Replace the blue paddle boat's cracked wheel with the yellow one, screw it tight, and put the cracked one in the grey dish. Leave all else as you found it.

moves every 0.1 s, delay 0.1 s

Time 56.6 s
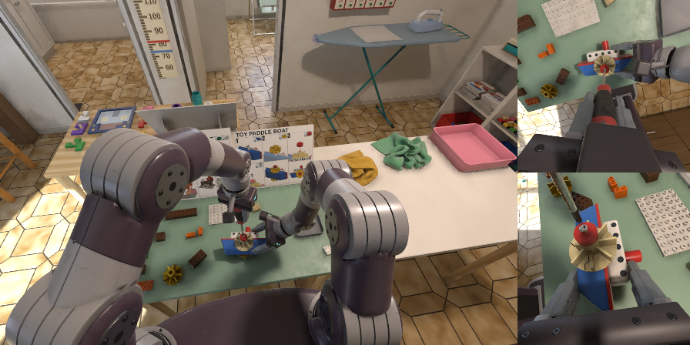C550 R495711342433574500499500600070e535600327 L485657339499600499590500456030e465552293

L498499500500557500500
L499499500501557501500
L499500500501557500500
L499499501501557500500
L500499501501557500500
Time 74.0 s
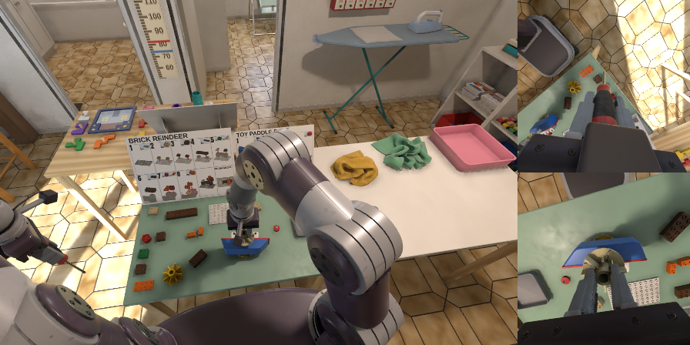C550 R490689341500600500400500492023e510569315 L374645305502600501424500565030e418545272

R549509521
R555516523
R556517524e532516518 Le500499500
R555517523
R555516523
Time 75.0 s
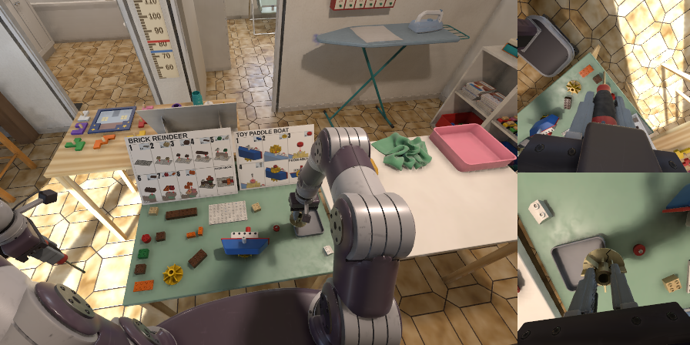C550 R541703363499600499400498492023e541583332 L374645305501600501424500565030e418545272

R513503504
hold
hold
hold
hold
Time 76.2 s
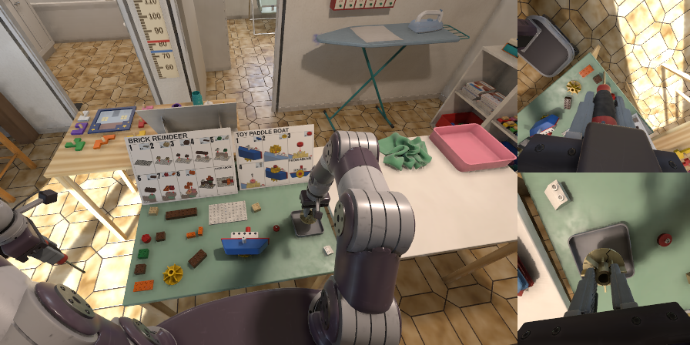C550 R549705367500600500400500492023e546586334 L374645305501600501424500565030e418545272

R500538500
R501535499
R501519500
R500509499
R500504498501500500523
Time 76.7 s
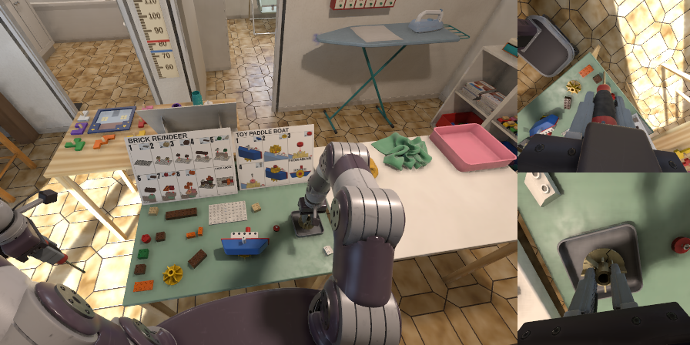C550 R549718367499600499400499492023e546597337 L374645305501600501424500565030e418545272

hold
R501500500500500500500
hold
hold
R500499499
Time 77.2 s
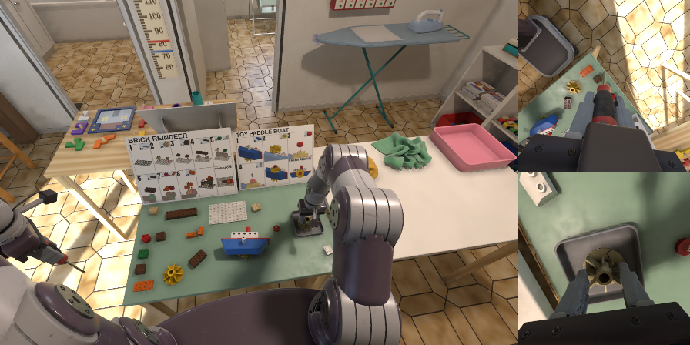C550 R549719367500600500400500492046e546598337 L374645305501600501424500565030e418545272

hold
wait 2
R497477498
R491456496
R475457490
R459470484
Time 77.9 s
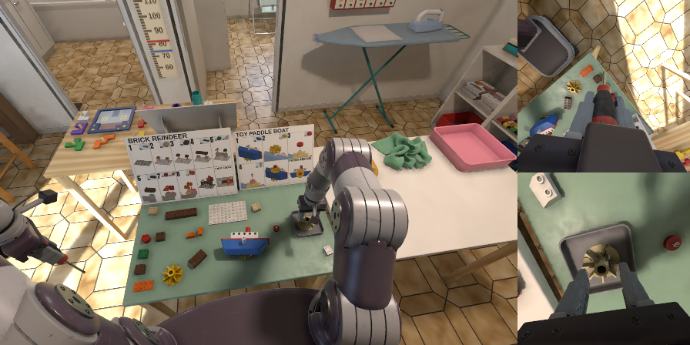C550 R547710367500600500400500492046e545590335 L374645305501600501424500565030e418545272

R449479482
R445482481
R444482480
R445482479
R444484478
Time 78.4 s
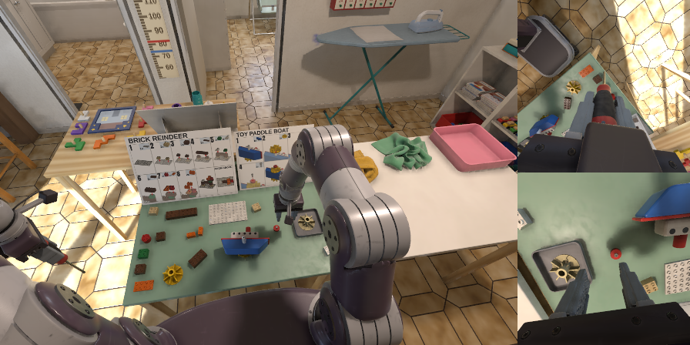C550 R522698359501600501400501492046e528578328 L374645305501600501424500565030e418545272

R444487477
R444491477
R444495476
R444497476
R443499475
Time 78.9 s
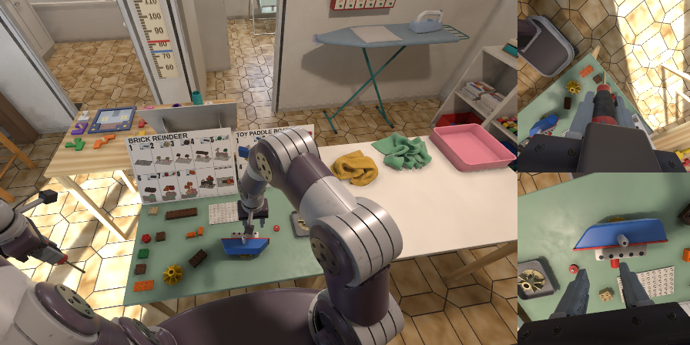C550 R492692348501600500400501492046e510573319 L374645305501600501424500565030e418545272

R445502474
R445506475
R446512475
R446516475
R447518474
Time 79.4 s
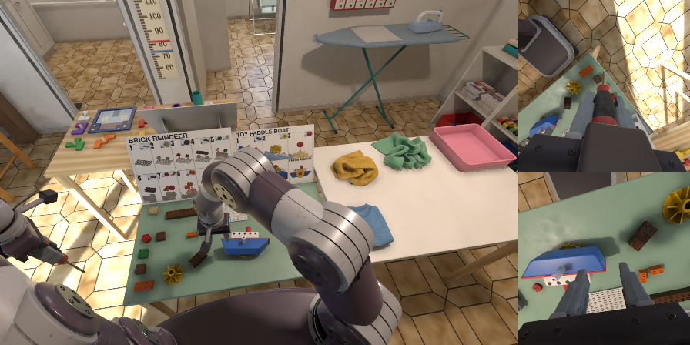C550 R463695336501600500400501492046e492579310 L374645305501600501424500565030e418545272

R448519474
R448520475500500502500
R448520475
R447520475
R451518476
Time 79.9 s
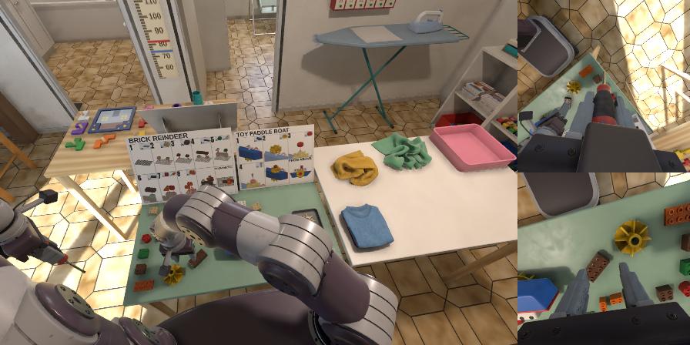C550 R436705324501600500400501492046e476595302 L375645305501600501424500565030e419545272

R470511484
R490504493
hold
hold
hold
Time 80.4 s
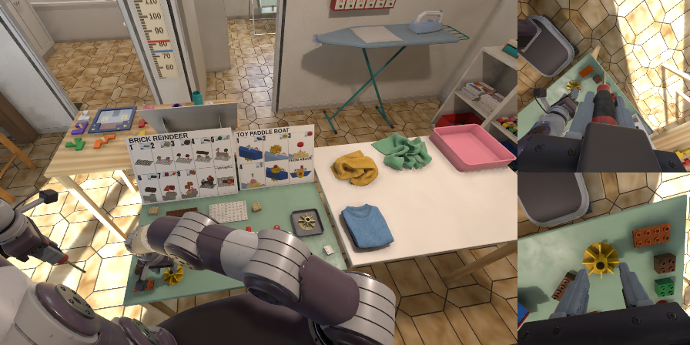C550 R422711317500600500400500492046e470606298 L375645306501600501424500565030e419544272

R500499499
hold
R500498499
hold
hold
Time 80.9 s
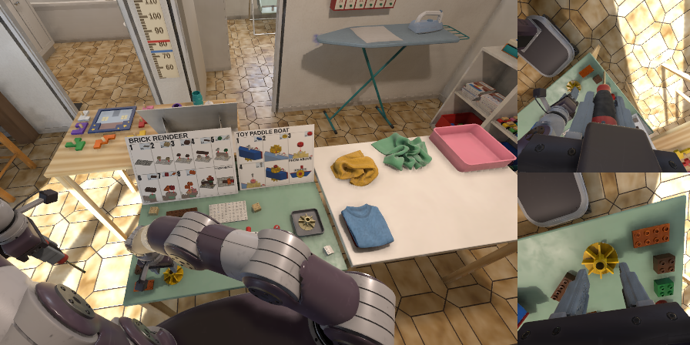C550 R422711317500600500400500492046e470606297 L375645305501600501424500565030e419545272

hold
R504515500
R506528501
R506527500
R503516500
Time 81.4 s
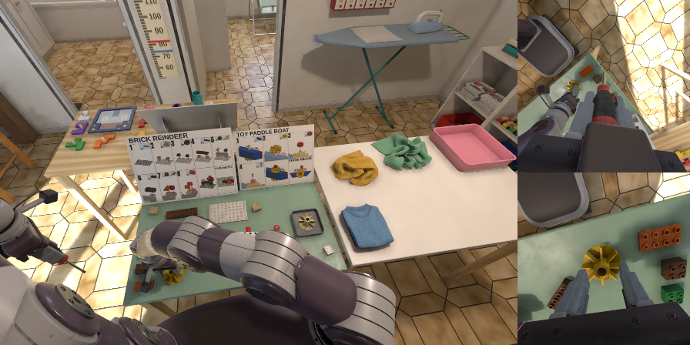C550 R423718318500600500400500492046e470611298 L375645306501600501424500565030e419545272

R501507499
R501501499
hold
R501499500500500500460
R501499500500500500460
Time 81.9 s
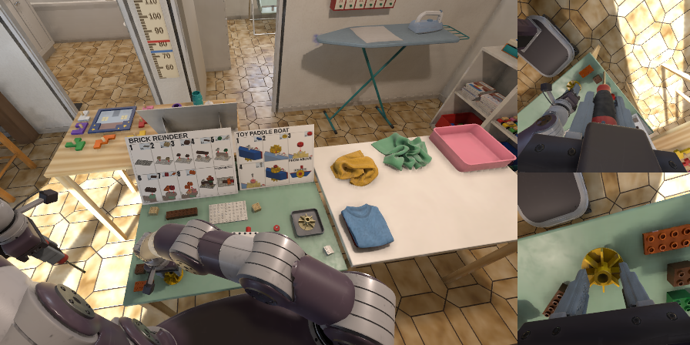C550 R423721318500600500400500492045e470615298 L375645305501600501424500565030e419545272

R501499499500500500468
hold
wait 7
R502499500
hold
hold
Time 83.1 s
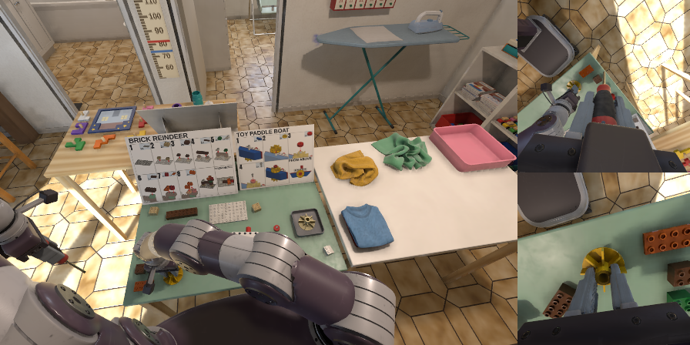C550 R424721318500600500400500492023e470615298 L375645305501600501424500565030e419545272

hold
R506477501
R512457505
R525454512
R538462518
R545465522
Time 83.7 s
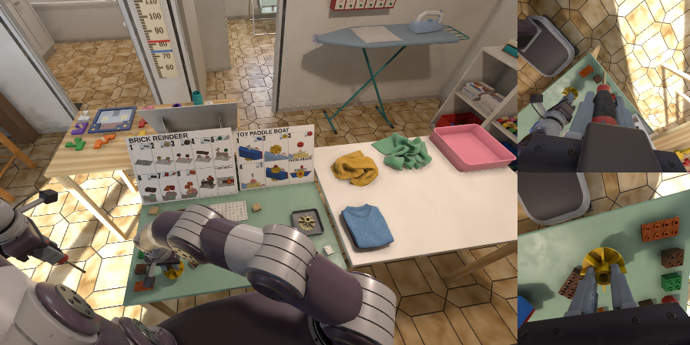C550 R429708320499600500400499492023e473600300 L375645306502600501424500565030e419545273

R546467523
R546469523
R547472523
R549479523
R551486525
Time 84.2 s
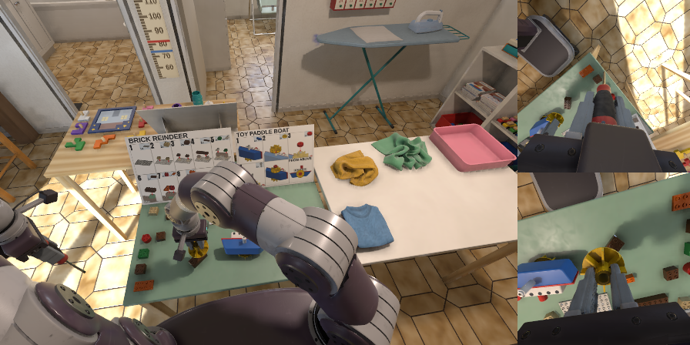C550 R451692332499600500400499492023e488579307 L374645305502600501424500565030e418545272

R553493526
R554497527
R554499527
R551499525
R533499516
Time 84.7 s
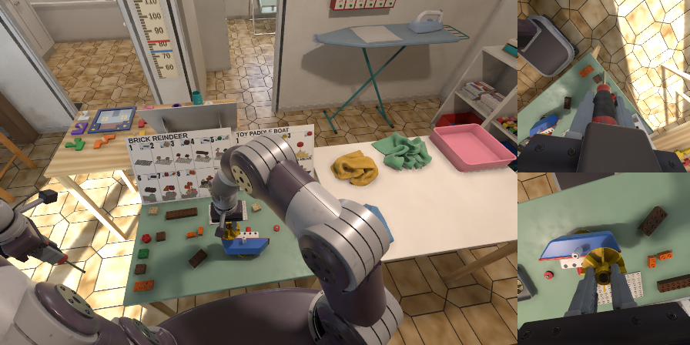C550 R478688346499600499400499492023e503572315 L374645305501600501424500565030e418545272

R514499506
hold
hold
R501500489
R503502480
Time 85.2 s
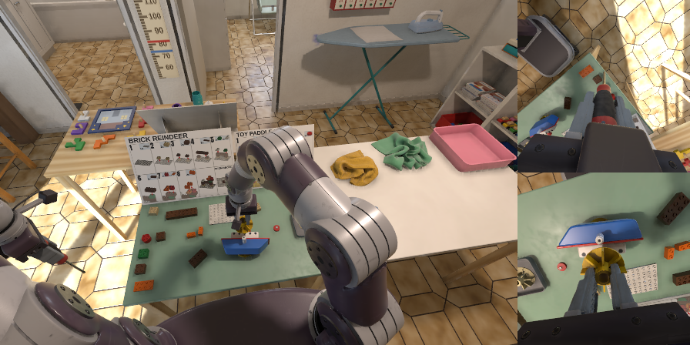C550 R486688350500600500400500492023e508572317 L374645305501600501424500565030e418545272

R504502475
R503502476
R502504485
R501508494
R501510500
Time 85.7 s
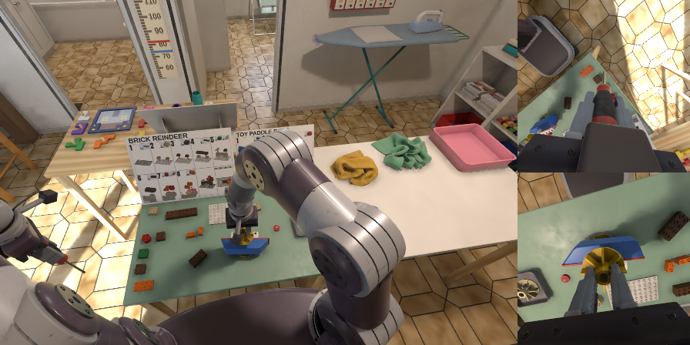C550 R487690340500600500400500492023e507570314 L374645305501600501424500565030e418545273

R501512500
R501516500
R501520499
R501518499
R501512499
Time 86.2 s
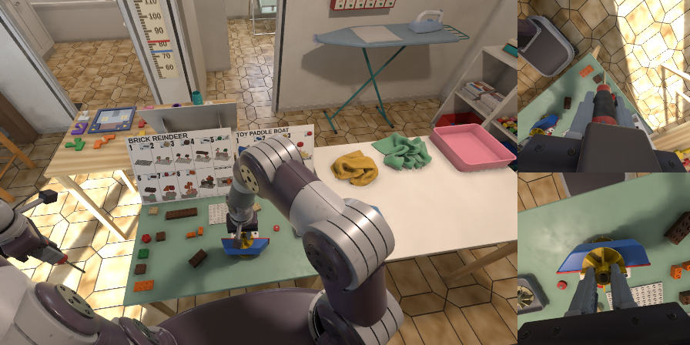C550 R487699340500600500400500492023e504578317 L374645305501600501424500565030e418545272

R501505499
R501501500
hold
hold
R501499499500500500523
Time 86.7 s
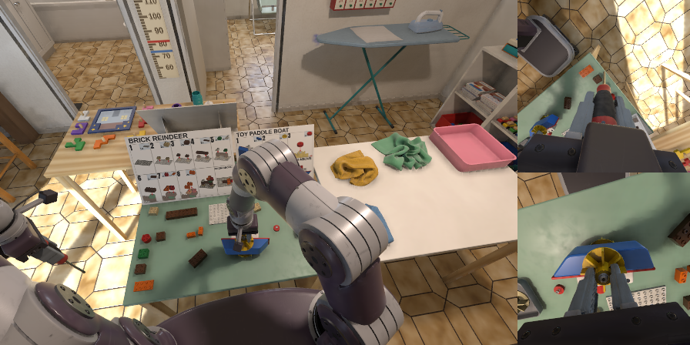C550 R487701340500600500400500492023e504579318 L374645305501600501424500565030e418545272

hold
hold
hold
R502496500
R505481502
R511467506
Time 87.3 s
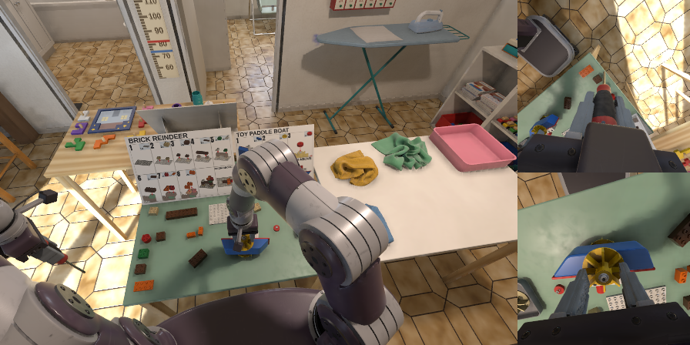C550 R487701340500600500400500492046e504579318 L374645305501600501424500565030e418545272

R525474516
R540491526
R547500532
R548502532
R544507528
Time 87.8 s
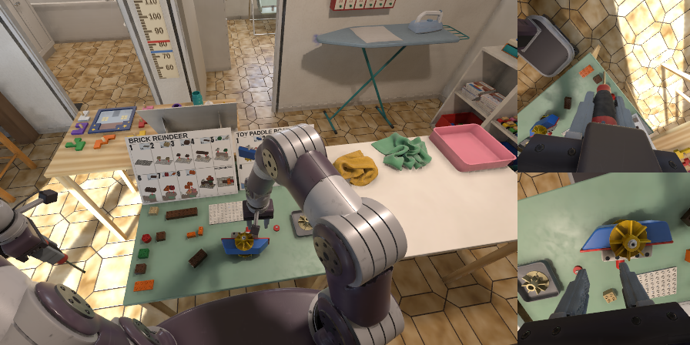C550 R501692350499600500400499492046e516572321 L374645306501600501424500565030e418545272

R537514524501500499500
R526526517
R516538510
R508548504
R503550501
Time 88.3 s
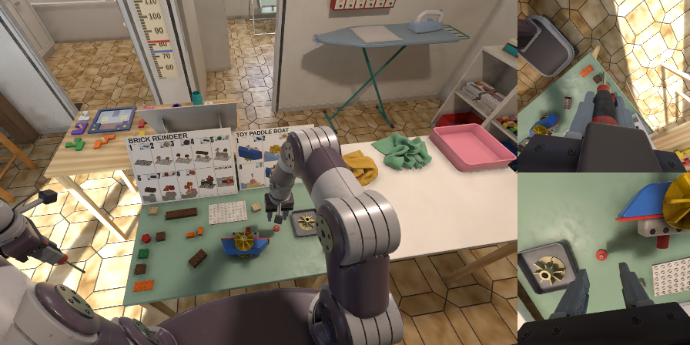C550 R517703361499600499400499492046e525583331 L374645305501600501424500565030e418545272

R502533499
R501512499
hold
hold
R501510500
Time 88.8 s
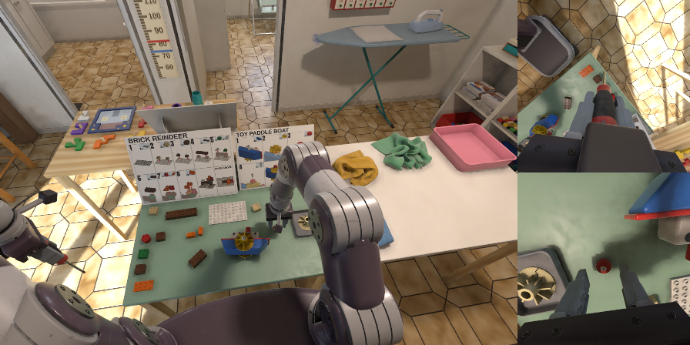C550 R518717361500600500400500492046e524595335 L374645305501600501424500565030e418545272

R501519501
R501518500
R501511500
R501506499
R500503499
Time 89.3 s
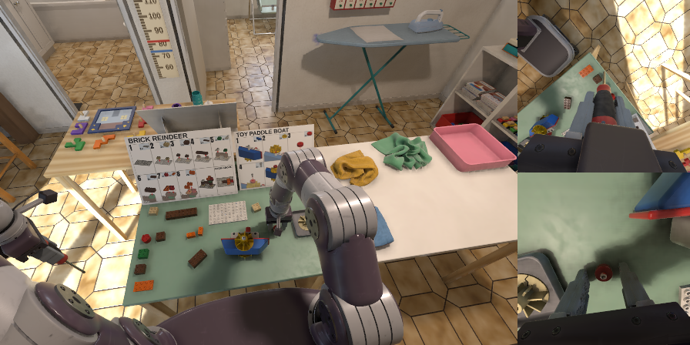C550 R518724361500600500400500492046e524601336 L374645305501600501424500565030e418545272

hold
hold
hold
R501499499500500500497
hold
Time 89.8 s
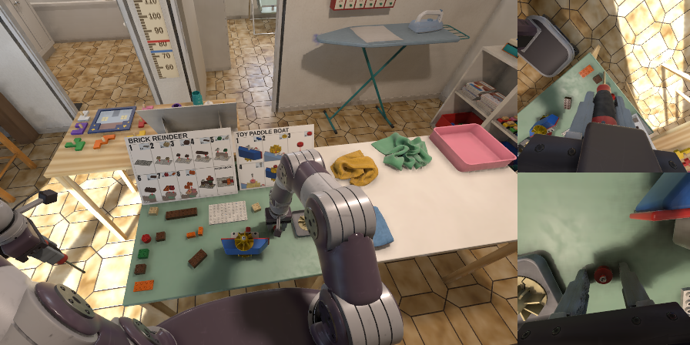C550 R518725362500600500400500492043e524602336 L374645305501600501424500565030e418545272

R501499499500500500497
hold
R501500500500500500497
hold
R501499499500500500497
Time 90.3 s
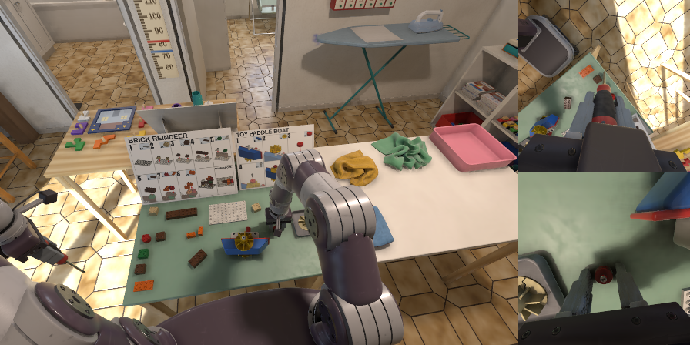C550 R518725362500600500400500492037e524602336 L374645305501600501424500565030e418545272

hold
R500499499500500500497
hold
R501499500500500500497
hold
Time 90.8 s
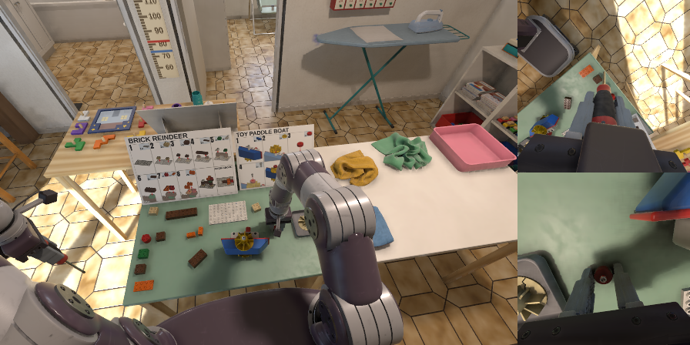C550 R518725361500600500400500492028e524602336 L374645305501600501424500565030e418545272

R501500500500500501497
hold
R501500499501500500497
hold
R500500499500500500500
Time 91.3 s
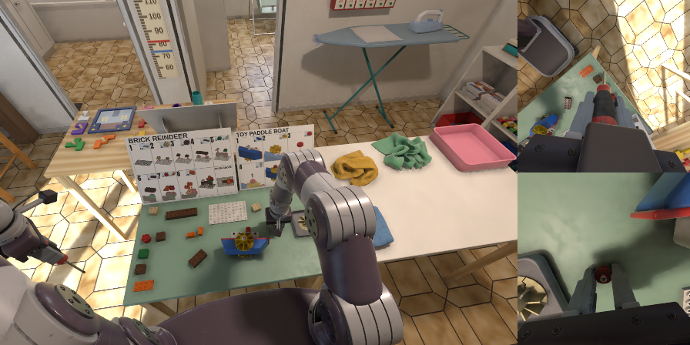C550 R518725362500600500400500492026e524602337 L374645305501600501424500565030e418545272

hold
hold
hold
R501477499
R501454499
R501443499
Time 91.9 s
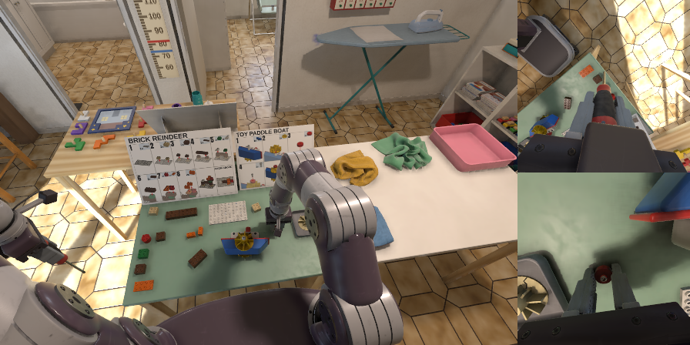C550 R518722361500600500400500492026e524599336 L374645305501600501424500565030e418545272

R500446497
R495452495
R487460491
R476472484
R466484478
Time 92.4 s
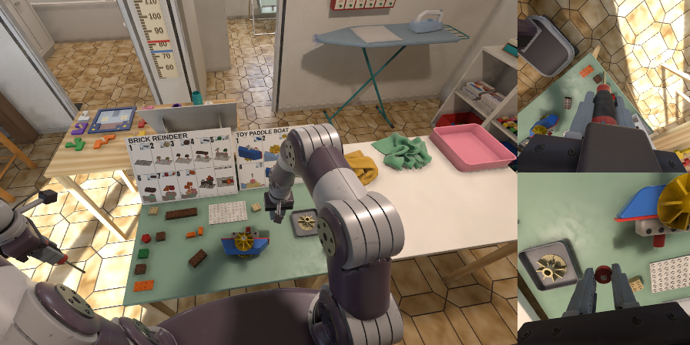C550 R515696360500600501400500492026e524576327 L374645305501600501424500565030e418545272

R459493473
R456497470
R454499469
R457500471
R473500481
